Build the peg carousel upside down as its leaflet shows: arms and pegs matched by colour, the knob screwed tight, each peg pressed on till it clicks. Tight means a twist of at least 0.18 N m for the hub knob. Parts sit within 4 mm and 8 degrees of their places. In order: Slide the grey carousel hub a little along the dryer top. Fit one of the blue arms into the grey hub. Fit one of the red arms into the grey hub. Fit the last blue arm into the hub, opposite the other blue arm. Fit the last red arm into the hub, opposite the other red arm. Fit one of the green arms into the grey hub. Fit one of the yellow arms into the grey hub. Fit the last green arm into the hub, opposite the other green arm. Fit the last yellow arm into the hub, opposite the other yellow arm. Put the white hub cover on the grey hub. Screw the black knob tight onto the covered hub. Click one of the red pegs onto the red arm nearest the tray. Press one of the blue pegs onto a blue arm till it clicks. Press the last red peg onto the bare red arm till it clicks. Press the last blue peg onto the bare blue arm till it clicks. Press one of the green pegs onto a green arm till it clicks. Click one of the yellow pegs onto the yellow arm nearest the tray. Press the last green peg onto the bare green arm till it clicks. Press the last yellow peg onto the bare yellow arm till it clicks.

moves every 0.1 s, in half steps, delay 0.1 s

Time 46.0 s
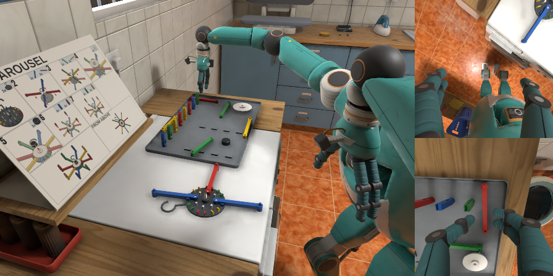C533 R498629562495600501524500597032t500475645i512524646m488524647e569573532 L566597356501600500475501597126t500575645i512426647m488426647e581570290

hold
R500502500
hold
R500502500
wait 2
R506518500500504500500t500503500i500497500m500496500
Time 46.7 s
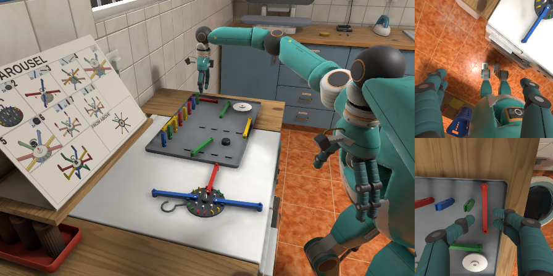C533 R498629562495600501524500597032t500475645i512524646m488524647e569573532 L566597356501600500475501597126t500575645i512426647m488426647e581570290

R510538501500506500500t500504500i500496500m500495500
R510544503i500496500m500495500
R504542501t500504500i500496500m500496500
R501536498i500498500
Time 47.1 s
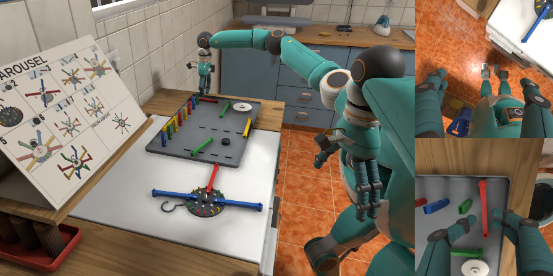C533 R500636562495600501527500596025t500478645i512521646m488520647e571573532 L566597356501600500475501597126t500575645i512426647m488426647e581570290

R501530498t500509497i500493498m500493498
R500520500t500501500i500499500m500498500
R500512500t500506498i500495499m500494498
Rt500497502i500502501m500503501
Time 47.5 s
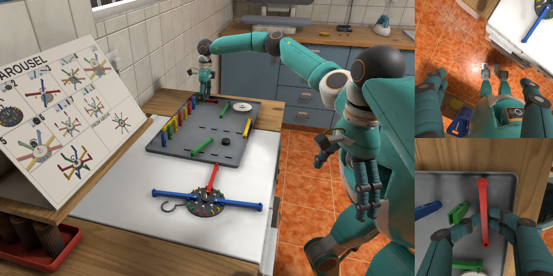C533 R500642562495600501526500596014t500485644i512516645m488515646e570574533 L566597356501600500475501597126t500575645i512426647m488426647e581570290

R500502500
Rm500505502
hold
Rt500503500i500497500m500499501
Ri500496501m500497501
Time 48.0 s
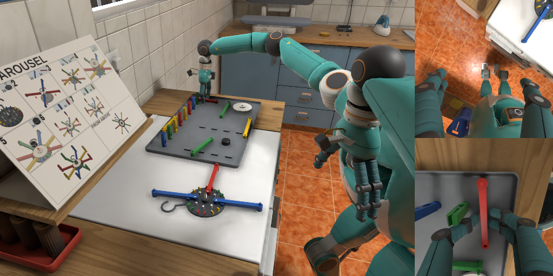C533 R500643562495600501527500596016t500483645i512517646m488515646e570574533 L566597356501600500475500597126t500575645i512426647m488426647e581570290

Rt500504500i500496500
Rt500504500i500495500m500496500
Rt500504499i500496499m500497499
Rt500512494i500490496m500490496
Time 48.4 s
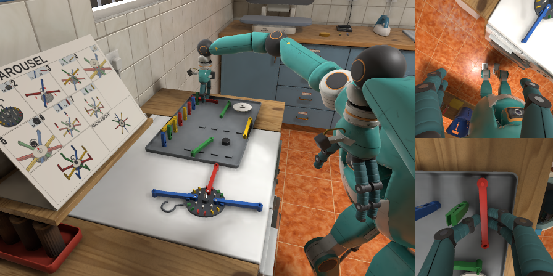C533 R500642562495600502527500596010t500486645i512513647m488513647e570574533 L566597356501600500475501597126t500575645i512426647m488426647e581570290

Rt500520490i500484493m500484493
Rt500518490i500485493
Rt500518491
hold
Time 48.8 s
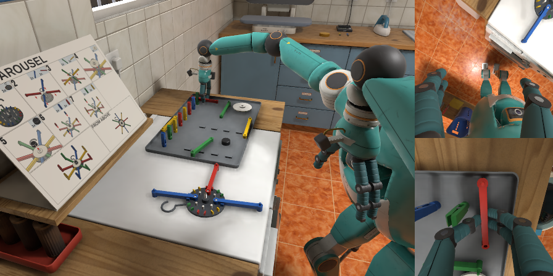C533 R500643562495600502527500596006t500489644i512512646m488512646e570574533 L566597356501600500475501597126t500575645i512426647m488426647e581570290

hold
R500470500i500485493
R499436498
R500408492500494500500
R500402477500488500500
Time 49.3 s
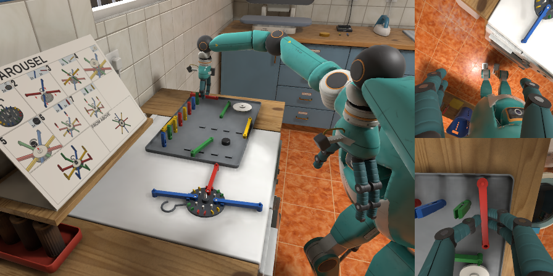C533 R499636562495600501526500596006t500489644i512512646m488512646e571573533 L566597356501600500475501597126t500575645i512426647m488426647e581570290

R498428441500482500500
R496462403501478498500
R497488385501476498500
R498502383500476500500
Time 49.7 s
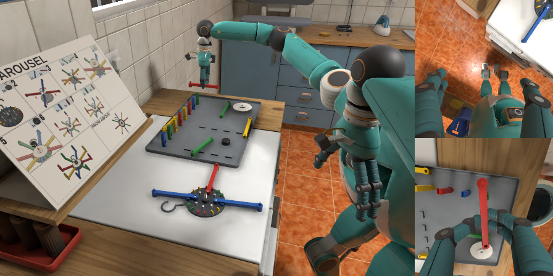C533 R499621549495600501514500599006t500489644i512512646m488512646e574569533 L566597356501600500475501597126t500575645i512426647m488426647e581570290

R497508381498474499500
R497510379499472498500
R497508381499470498500
R497508381498470499500
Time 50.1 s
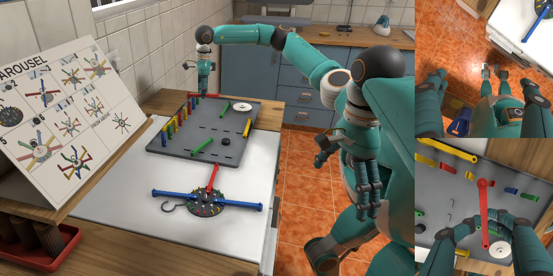C533 R498622522496600500494499600006t500489644i512512646m488512646e574569533 L566597356501600500475501597126t500575645i512426647m488426647e581570290

R496508382498470499500
R497506381498468499500e453510476
R495506378500466500500
R495506378500466500500
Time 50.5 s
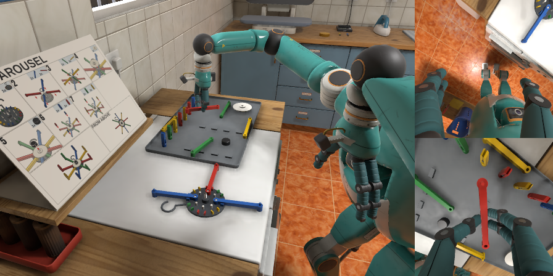C533 R497624495497600499470500595006t500489644i512512646m488512646e565572529 L566597356501600500475501597126t500575645i512426647m488426647e581570290

R497510381499466498500
R496508382499466498500
R496508382500466500500
R497508381500468500500
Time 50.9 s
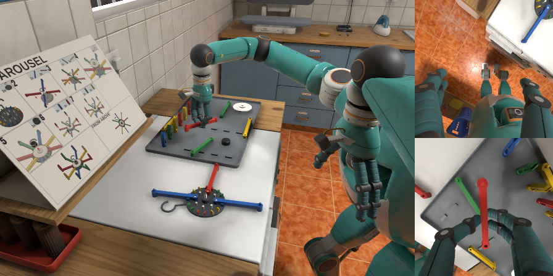C533 R496626469498600498446500584006t500489644i512512646m488512646e551576519 L566597356501600500475501597126t500575645i512426647m488426647e581570290

R497508379498468499500e439512429
R497508381498468499500
R497506381500468500500
R497508381501468498500
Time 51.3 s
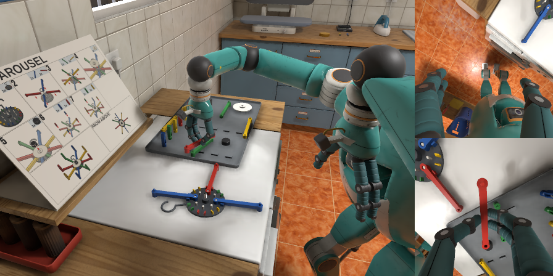C533 R495627442499600498427501568006t500489644i512512646m488512646e537579503 L566597356501600500475501597126t500575645i512426647m488426647e581570290

R497508381500470500500
R497508379500472500500
R497506381500472500500
R499508379500474500500
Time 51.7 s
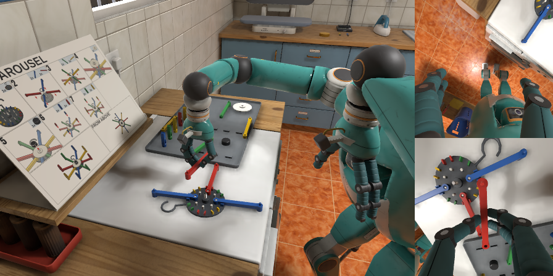C533 R494629415501600499413501550006t500489644i512512646m488512646e528582481 L566597356501600499475501597126t500575645i512426647m488426647e581570290

R499508379500476500500
R497508385500478500500
R496516397499480502500
R497524414499486502500
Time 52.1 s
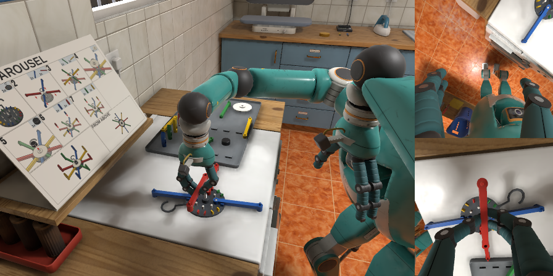C533 R494631389502600499405502532006t500489644i512512646m488512646e525583455 L566597356501600499475501597126t500575645i512426647m488426647e581570290

R499532446499492502500
R499538475498496501500
R500526494498498499500
R501508498
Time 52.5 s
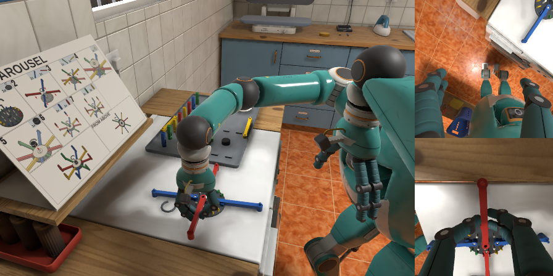C533 R493638376501600499403501525006t500489644i512512646m488512646e527586441 L566597356501600500475501597126t500575645i512426647m488426647e581570290

hold
hold
hold
hold
hold
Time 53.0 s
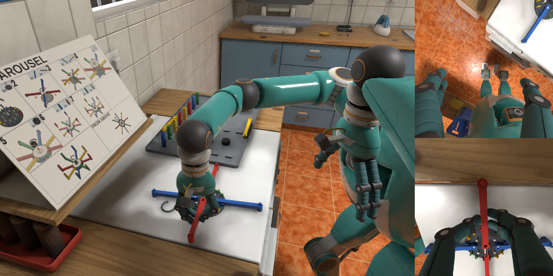C533 R493639376501600499403501525006t500489644i512512646m488512646e527587441 L566597356501600500475501597126t500575645i512426647m488426647e581570290

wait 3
R502506501504500509500
R502512501506498514500
R502514499504498509500
R501514498501500504500
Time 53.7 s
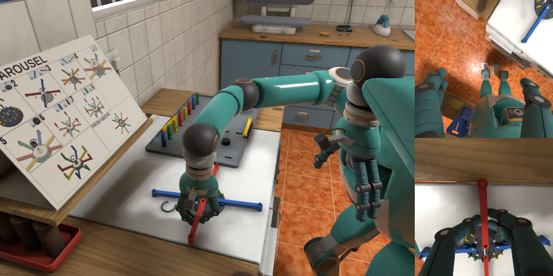C533 R493640376495600502403495524006t500489644i512512646m488512646e527587442 L566597356501600500475501597126t500575645i512426647m488426647e581570290

R500514500
R500512500
R500510500
R500510500
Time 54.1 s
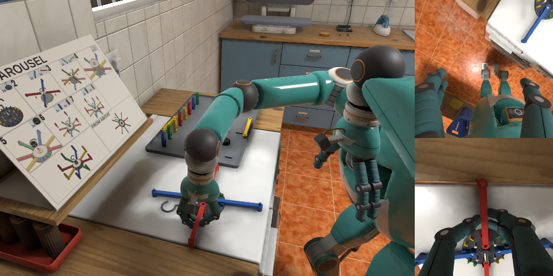C533 R493643376494600502403493524006t500489644i512512646m488512646e527588442 L566597356501600500475501597126t500575645i512426647m488426647e581570290

hold
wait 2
Rt500509496i500492497m500492497
R500498500t500500499i500499500m500499500
R500496500t500498500i500501500m500501500
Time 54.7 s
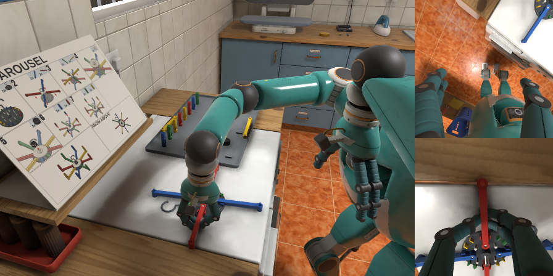C533 R493644376494600502403493524006t500488644i512512646m488512646e527589442 L566597356501600500475501597126t500575645i512426647m488426647e581570290

R499492502t500498500i500503500m500503500
R500468506t500497500i500504500m500504500
R501442517t500492500i500509500m500509500
R503444549498504499500t500491500i500509500m500509500
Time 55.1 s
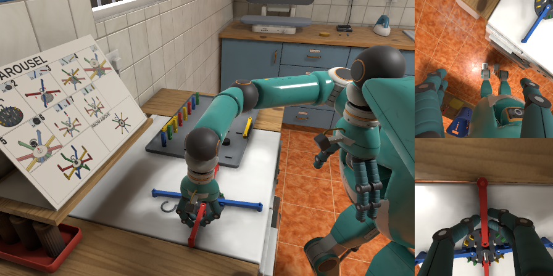C533 R493641376494600502403493524012t500485644i512515646m488515646e527587443 L566597356501600500475501597126t500575645i512426647m488426647e581570290

R501462584499508498500t500492501
R502482604499510498500
R504494609499510498500
R504502609499512498500
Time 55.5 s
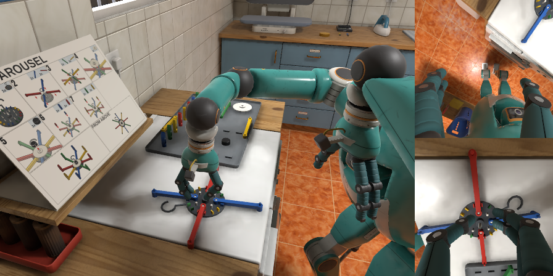C533 R494632392494600501404494529030t500476645i512523646m488523646e525583459 L566597356501600500475500597126t500575645i512426647m488426647e581570290

R504502609497514497500e515496608
R504502609497514497500e522494604
R504502609499514498500e530496600
R504502609499512498500e536492593
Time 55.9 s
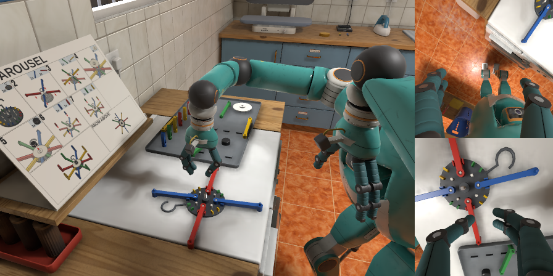C533 R495632416496600499408496538031t500475645i512524646m488523646e528583484 L566597356501600500475500597126t500575645i512426647m488426647e581570290

R504502609497512497500
R504502609497514497500
R505504607499512498500
R503502601499510498500
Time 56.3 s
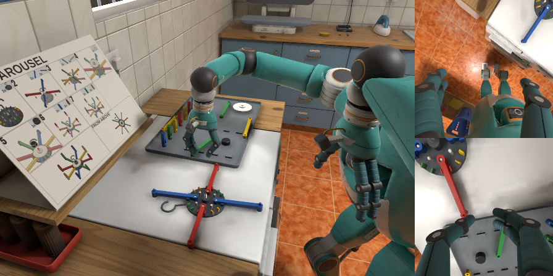C533 R497633441497600497412499548031t500475645i512524646m488523646e538581505 L566597356501600500475500597126t500575645i512426647m488426647e581570290

R503506590498508499500
R504514568500506500500
R502518544
R500512521
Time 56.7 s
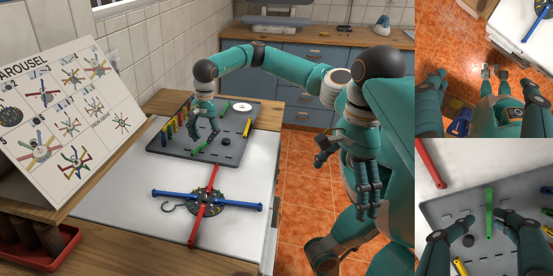C533 R498634460497600496415499553031t500475645i512524646m488523646e548579518 L566597356501600500475500597126t500575645i512426647m488426647e581570290

hold
R500502500
hold
R500500500
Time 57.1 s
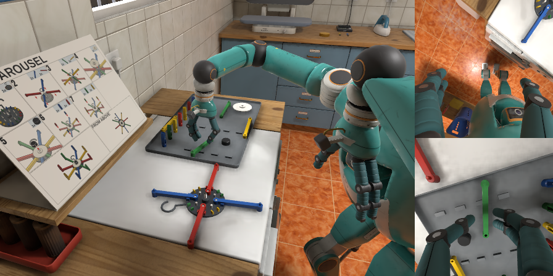C533 R498636463497600496415499553031t500475645i512524646m488523646e550579519 L566597356501600500475501597126t500575645i512426647m488426647e581570290

hold
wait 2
R494516498498504499500t500505500i500496500m500496500
R488530497499506498500
R492530498t500505500i500496500
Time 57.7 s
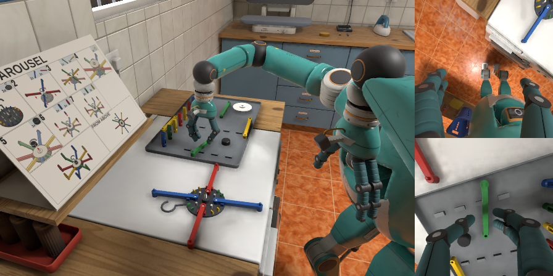C533 R497637462497600496416500554030t500476645i512523646m488523646e550580519 L566597356501600500475501597126t500575645i512426647m488426647e581570290

R499524498t500505500i500496500m500496500
R500516500t500505500i500496500m500496500
R500510500t500505500i500496500
Rt500505500i500496500m500496500
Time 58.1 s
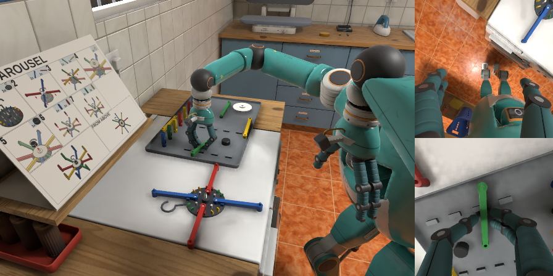C533 R496642462498600496417501555018t500483645i512518646m488518646e548582518 L566597356501600500475501597126t500575645i512426647m488426647e581570290

Rt500505500i500496500m500496500
Rt500503500i500496500m500496500
Rt500501500i500495500m500496500
Rt500505498i500497499m500497499
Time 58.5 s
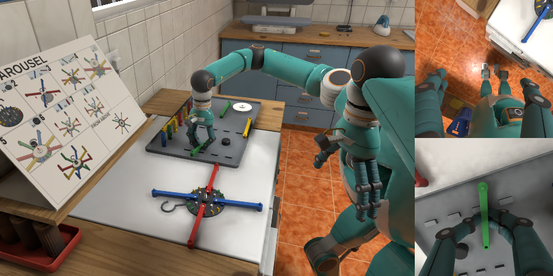C533 R496643462498600496417501555010t500487646i512514647m488514646e548582518 L566597356501600500475501597126t500575645i512426647m488426647e581570290

Rt500514494i500491496m500492497
Rt500520490i500487494m500487494
Rt500517492i500488495m500488495
R499496498t500515493
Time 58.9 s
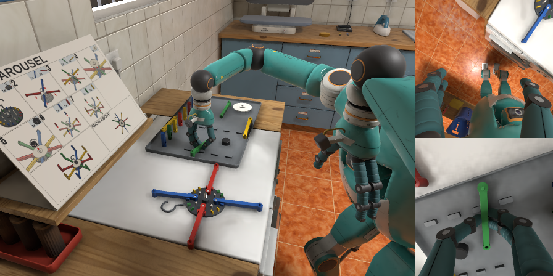C533 R496643462498600496417501555007t500490645i512513646m488513646e548582518 L566597356501600500475501597126t500575645i512426647m488426647e581570290

R497478482500502500500
R491458460500504500500m500489496
R483462429500510500500t500514494e458496451
R477480404500514500500i500489496e444504428
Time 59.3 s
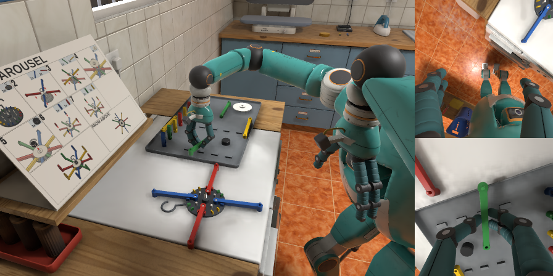C533 R495637456498600496418501558007t500489645i512513646m488513646e546582515 L566597356501600500475501597126t500575645i512426647m488426647e581570290

R474490393502516499500e441508415
R475492391502520499500
R475492391502522501500t500513494m500490496
R477492392500520500500i500490496
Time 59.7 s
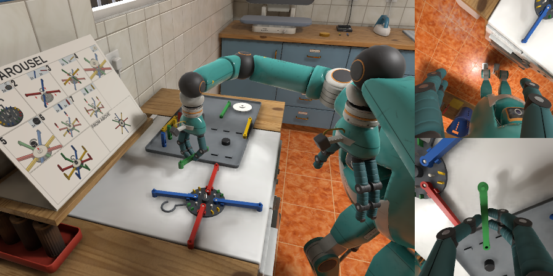C533 R489635433499600497427501568007t500489645i512513646m488513646e533583497 L566597356501600500475501597126t500575645i512426647m488426647e581570290

R475492391501520498500t500512494
R475492391502522499500
R477492392502520501500
R477494392500518500500
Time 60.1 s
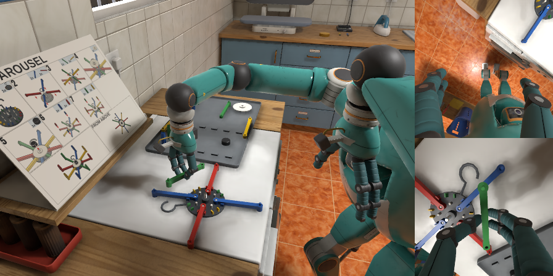C533 R483633408500600499439501579007t500489645i512513646m488513646e526584473 L566597356501600499475501597126t500575645i512426647m488426647e581570290

R476502400500516500500
R480510411500512500500
R486524440500508500500
R492534471
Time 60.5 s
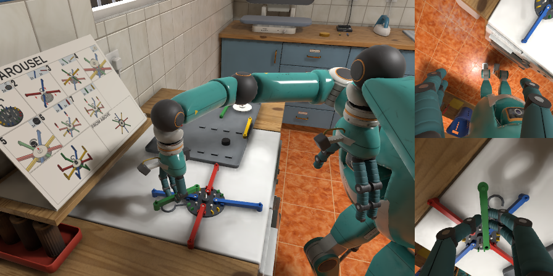C533 R479634388501600499448501585007t500489645i512513646m488513646e527583446 L566597356501600500475501597126t500575645i512426647m488426647e581570290

R496526491
hold
hold
hold
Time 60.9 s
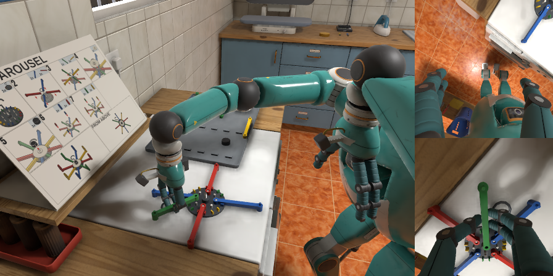C533 R478638386501600499449501586007t500489645i512513646m488513646e528585440 L566597356501600500475501597126t500575645i512426647m488426647e581570290

hold
R499506498503502503500
R499512496509502505500
R499514496507502504500
R501514498
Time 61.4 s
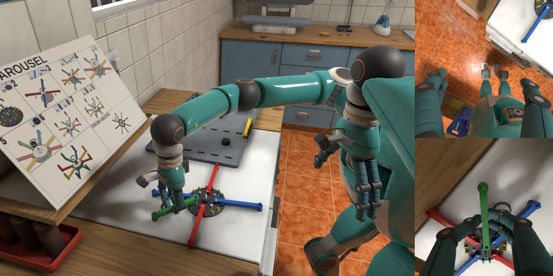C533 R478640385499600502449497586007t500489645i512513646m488513646e528586439 L566597356501600500475501597126t500575645i512426647m488426647e581570290

R500514500
R500514500
R500512500t500513494i500489495
R500510500
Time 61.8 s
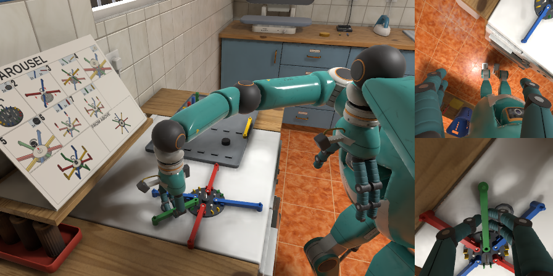C533 R478643385498600503450496586007t500489645i512513646m488513646e528587438 L566597356501600500475501597126t500575645i512426647m488426647e581570290

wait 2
Rt500514494i500488496m500489496
hold
Rt500511496i500491497m500492497
Rt500504499i500497499m500497499
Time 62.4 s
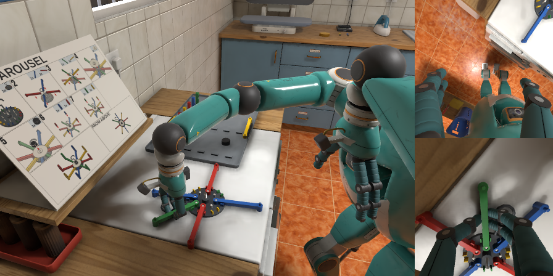C533 R478644385498600503450496586007t500489645i512513646m488513646e528588439 L566597356501600500475501597126t500575645i512426647m488426647e581570290

R500498500t500499500i500501500m500501500
Rt500498500i500502500m500502500
R500492500t500497499i500503499m500503500
R499466504t500497499i500504499m500504499
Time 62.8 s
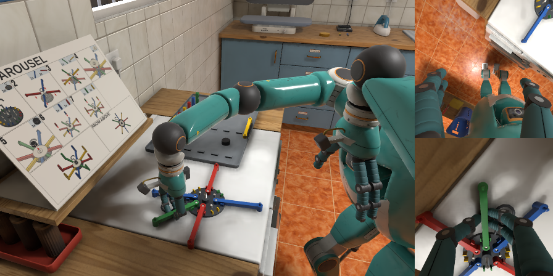C533 R478644385498600503450496586010t500487646i512515647m488515646e528588439 L566597356501600500475501597126t500575645i512426647m488426647e581570290

R498440514500498500500m500503500
R493434546500494500500t500496500i500501500m500501500
R488440580500490500500
R483454603498486499500i500500501
